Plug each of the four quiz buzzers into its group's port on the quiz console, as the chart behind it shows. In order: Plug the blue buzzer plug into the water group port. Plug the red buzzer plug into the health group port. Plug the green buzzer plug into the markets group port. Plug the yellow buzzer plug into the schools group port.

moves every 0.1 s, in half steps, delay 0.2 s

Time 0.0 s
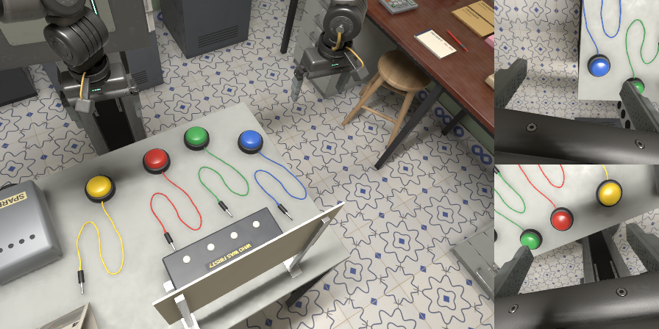C559 R440657369500600500405500469110e396566332 L556660398500600500405500469110e554563454

hold
R500494500 L500494500
R500482500e500482500 L500480500e500482500
R500464500e500464500 L500462500e500464500
R498448500e498448500 L498446500e498448500
R498444500e496446501 L498444500e496448503
R498448500e498452500 L498448500e498452500
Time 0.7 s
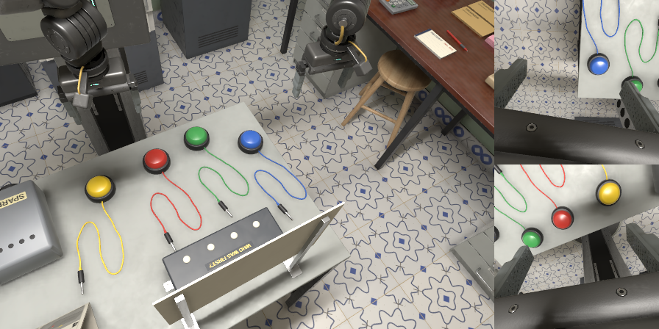C559 R441654369500600500405500469110e396563333 L556656398500600500405500469110e553560454

R500452500e500454500 L500452500e500454500
R500458500e502456500 L500460500e502456500
R500470500e506466497 L500472500e506466497
hold
hold
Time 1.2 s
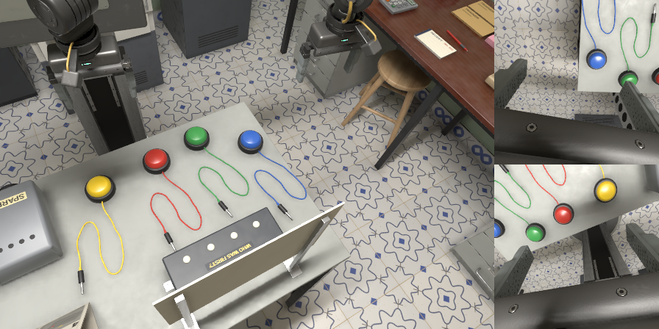C559 R440641369500600500405500469110e395551333 L556643398500600500405500469110e553548454

hold
hold
hold
hold
B500500493
B500500478
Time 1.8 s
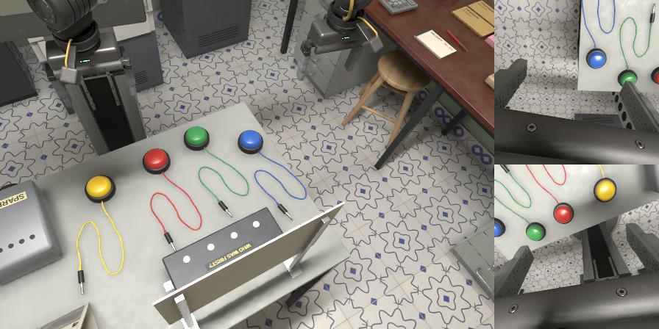C559 R440640369500600500405500469110e396549332 L556643398500600500405500469110e554546454

R498500498 B500500459
L497498494 B500500444
L494498491 B500500436
B500500433
B500500437
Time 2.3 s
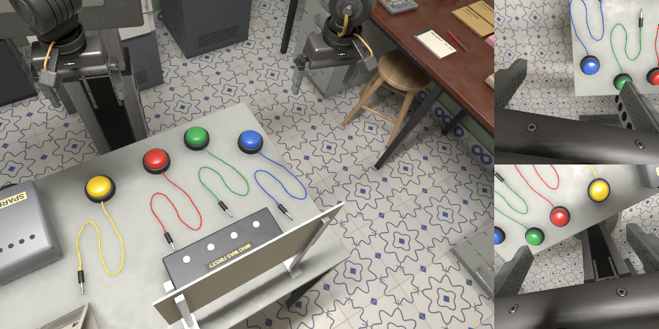C559 R433640366500600500402500478110e385549334 L552643383500600499402499479110e554546438

B500500448
B500500464
L503500506 B500500482
hold
L505500505
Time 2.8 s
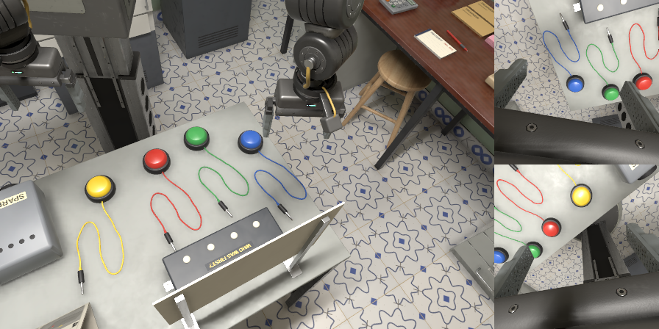C559 R417640361500600500400500499110e364549339 L536642353500600500400500499110e551545407

L503500504
R500500500
hold
hold
hold
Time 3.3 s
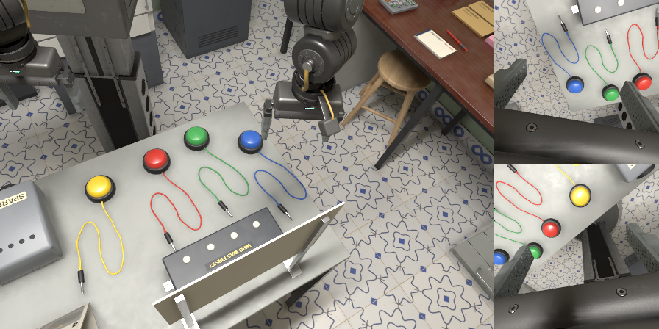C559 R417640362500600500400500500110e363549340 L536643353500600500400500500110e551546407

hold
hold
L498504498
L493516493496504503500
L487534482491508506500
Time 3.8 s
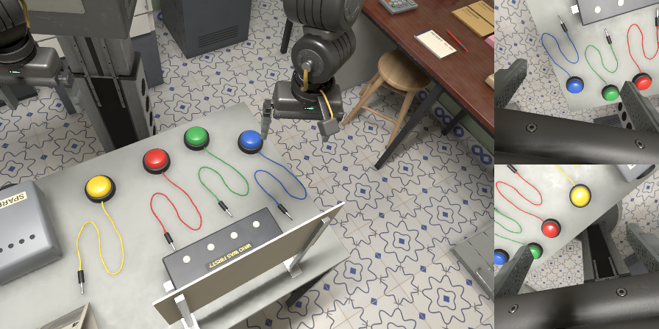C559 R417640361500600500400500500110e363549340 L536643353500600500400500500110e551546407

L479556473483512509500
L469576465478512512500
L458592459472512515500e535586502
L451600456467510518500e534600506
L445604457460506517500e534618518
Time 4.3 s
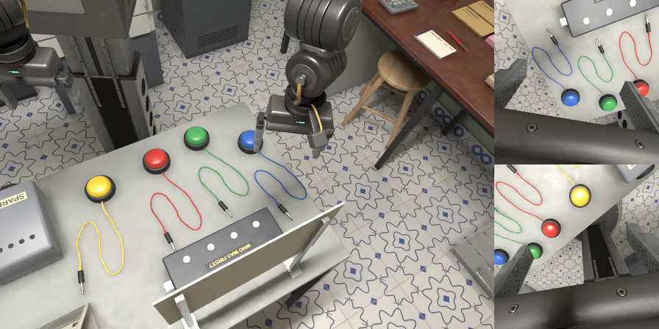C559 R417640361500600500400500500110e363549340 L532653348494599491400495507110e555555406

L446602461458496516500e533634535
L452598470458486514500e527644548
L466592482459474509500e516642566
L486586499462464505500e504642579
L505580517469454499500e492636589
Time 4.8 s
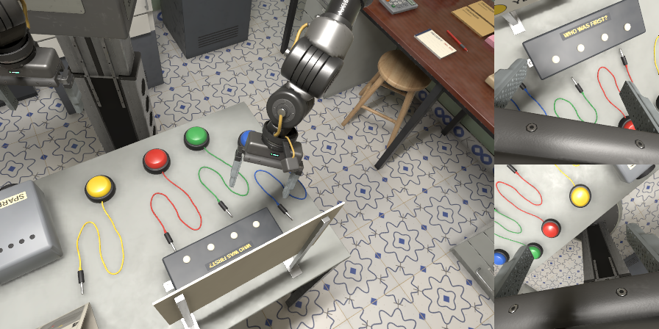C559 R417640361500600500400500500110e363549340 L521675339482592465402486512110e562583410

L524576540477448494500
L538572564488442490500
L548566585496442489500
L550560599504442489500
L548554607510448488500
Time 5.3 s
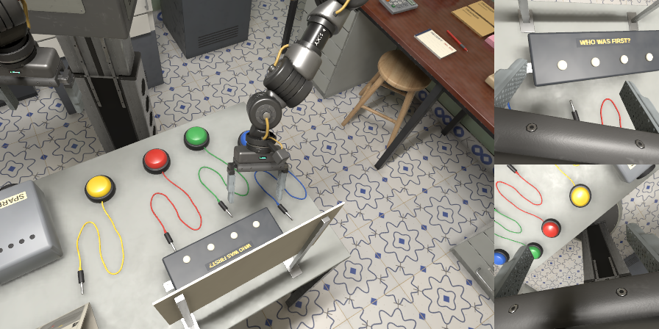C559 R417640361500600500400500500110e363549340 L523696344502580439403486478110e560613431

L541544602512454490500e462544580
L531534590513462492500e467532565
L521524571511472494500e474522547
L512512545508482497500e481514532
L506506521e491508516
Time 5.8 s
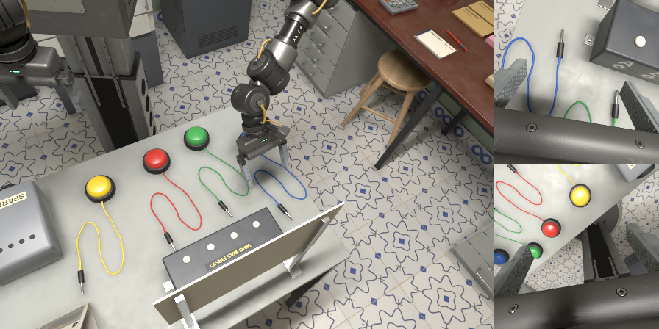C559 R417640362500600500400500500110e363549340 L533709368532582452419497441110e551626452

Le497504505
hold
hold
hold
L507520484500500498460
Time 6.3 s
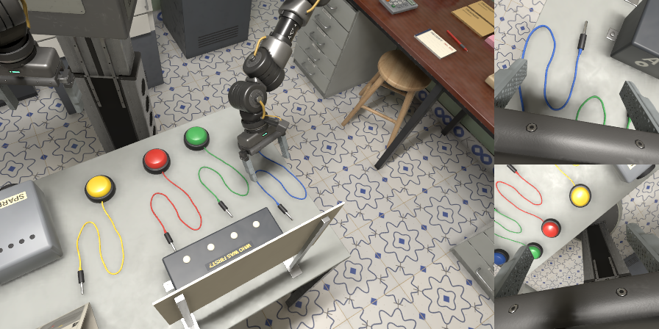C559 R417640361500600500400500500110e363549340 L534710374536583458424500435110e549628456

L517544469500500498460e490536477
L526566453500500500460e484552466
L531572448e481556463
L526566453500500500460e478556469
L518550466500500500460
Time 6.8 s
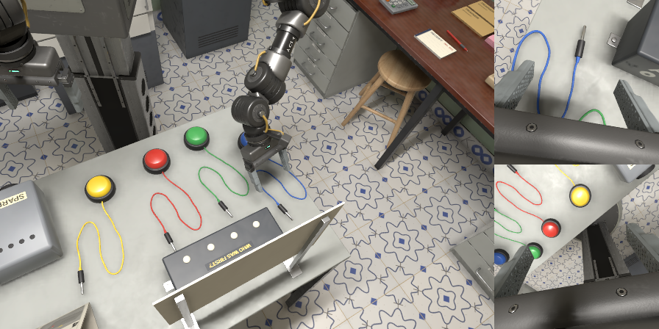C559 R417640362500600500400500500110e363549340 L538719367537583458424500435087e547634452

L509526482500500500470
hold
L500500500
hold
hold
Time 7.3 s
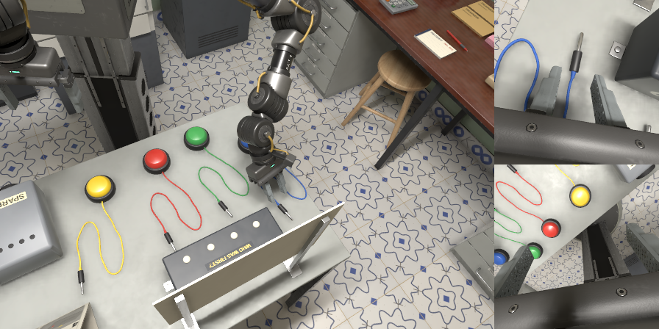C559 R417640361500600500400500499110e363549340 L542728361537583458425500434036e543643447

L507516493500502500496
L514530485
L518542478498504500500
L518540478
L515536483
L512524488
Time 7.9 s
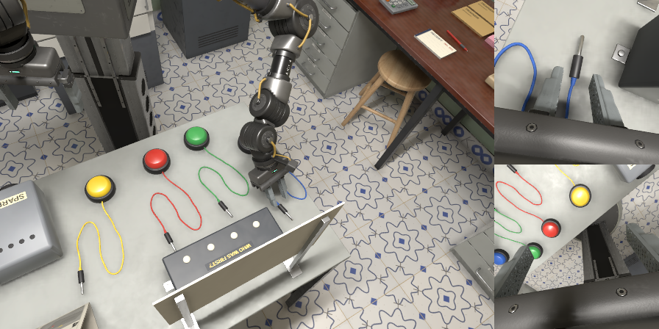C559 R417640362500600500400500500110e363549340 L543732359537583457424501435032e542646446

L505512493
hold
hold
L500500500500500502468
hold
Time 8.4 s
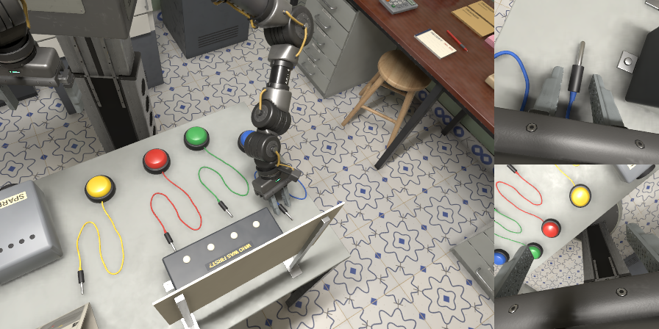C559 R417640361500600500400500500110e363549340 L546738356536582456423500436032e540649443

hold
hold
hold
hold
L498496500
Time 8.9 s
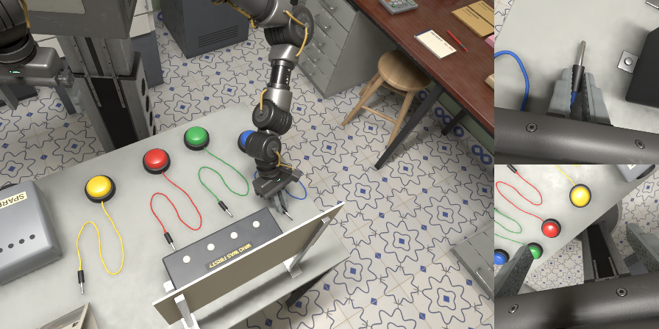C559 R417640361500600500400500500110e363549340 L546738356535583457423499436012e540649443

L492480503
L481462509500502500500
L456454524500506500500e518468521
L428460538500512498500
L402476544500516498500
L391490538500518500500
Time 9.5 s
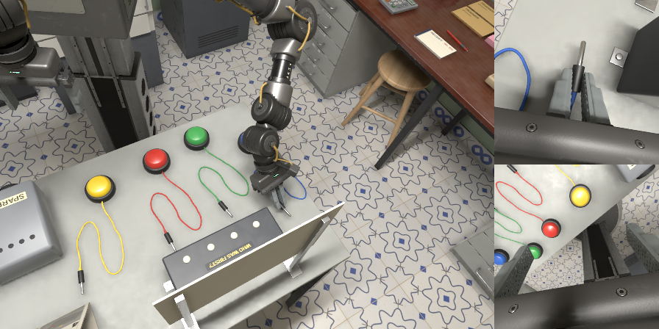C559 R417640361500600500400500500110e363549340 L543733358534583456422499437012e542646445

L395500503500516500500
L410502463500516500500
L433502445500512500500
L455502451500508500500
L477502472
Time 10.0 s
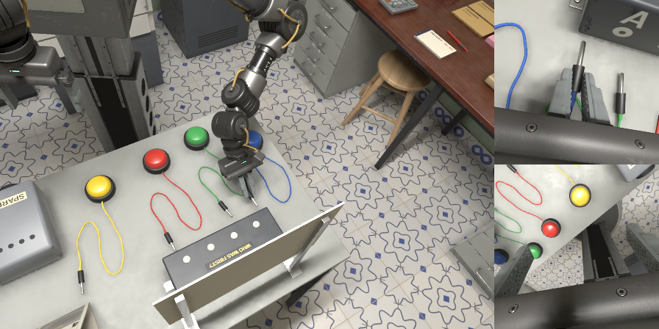C559 R417640362500600500400500500110e363549340 L519730361529583452414500448012e536651450

hold
hold
hold
hold
hold
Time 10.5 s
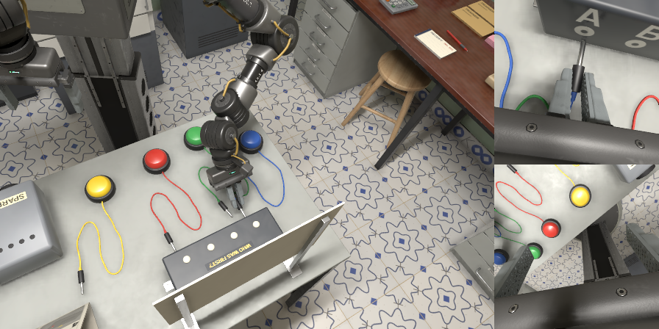C559 R417640362500600500400500499110e363549340 L513730355527583451413500451012e532657446

L503500493502500500500
L508500488e509496484
L511500482
L511500482
L512500476500500502500
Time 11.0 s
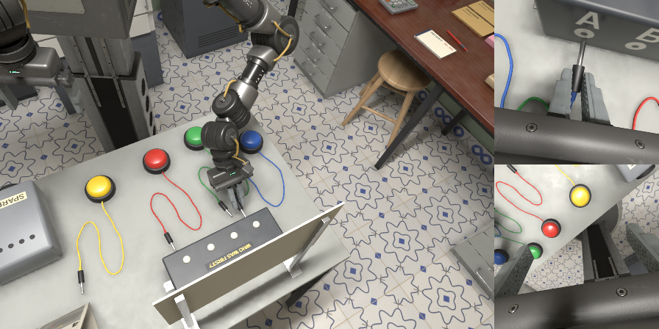C559 R417640361500600500400500500110e363549340 L514730354527583451413500451012e533657445

L515500473
L517500469
L516498467500500500500
L517498469
L517498469
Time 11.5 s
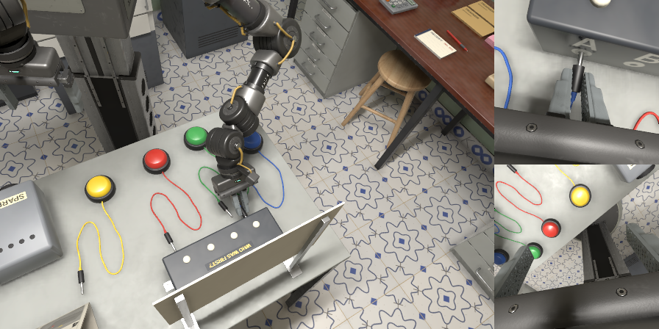C559 R417640362500600500400500499110e363549340 L517730348527583452413500451012e533657441

hold
hold
L502498498
L497498505
L495498507
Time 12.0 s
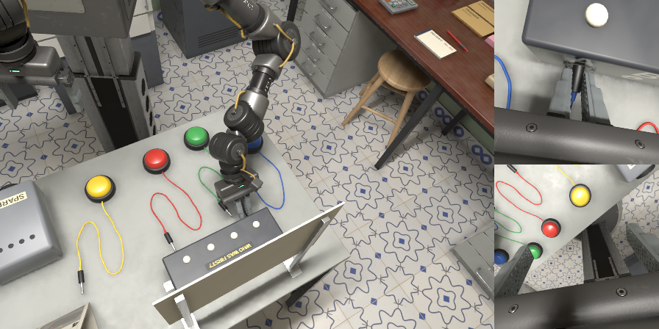C559 R417640362500600500400500499110e363549340 L519730346526584453413500451012e533658439

hold
hold
L495498505
hold
L496498503500500500514
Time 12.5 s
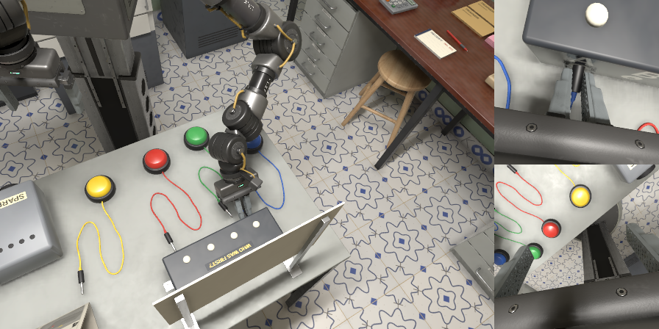C559 R417640361500600500400500500110e363549340 L519730346527583452413500451012e533657439

L498498500
L500498498500500500524
hold
hold
hold
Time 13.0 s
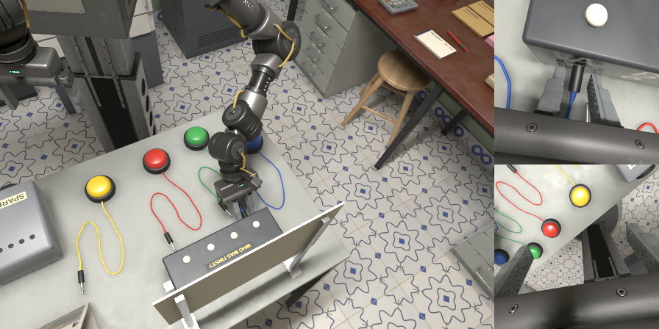C559 R417640362500600500400500500110e363549340 L519730345527583452413500451034e533658439

L494490503
L486472511
L463462511
L434466506502500502500e488514490
L408482494504498501500e477530462
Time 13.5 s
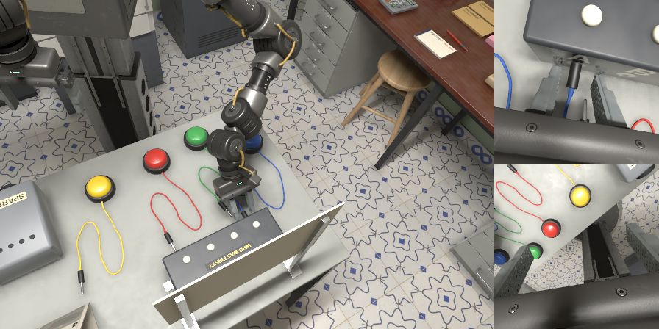C559 R417640361500600500400500499110e363549340 L517727346527583452413500451036e534657440

L395496482505498503500e479532427
L390508477507496503500
L392512475507496503500
L394512478507496503500
L393512481507498503500
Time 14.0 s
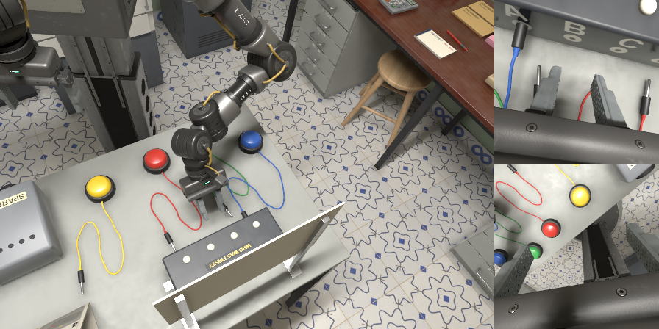C559 R417640362500600500400500500110e363549340 L494724343526585455414500449036e530662428

L395510482507498503500
L399508484505498503500
L416508487505498503500
L437506489
L460504493
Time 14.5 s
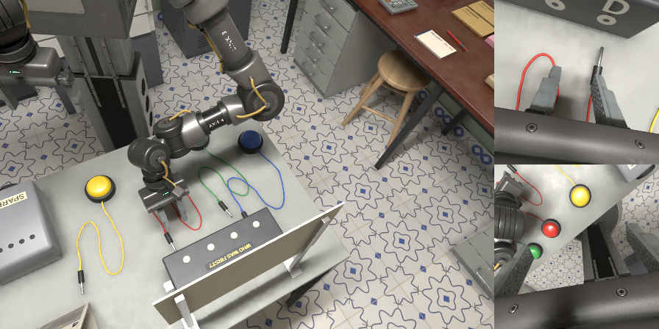C559 R417640361500600500400500499110e363549340 L470727338526588459415500447036e522665398

hold
hold
hold
hold
L503516493500500502496
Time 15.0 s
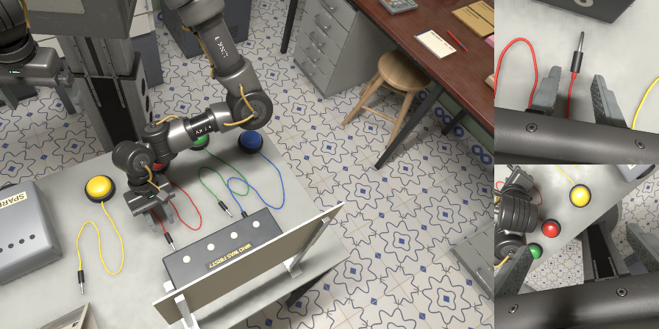C559 R417640361500600500400500499110e363549340 L464728337525588460415500447036e516667393

L505532485
L511544482
L511542482
L512536486
L508526488
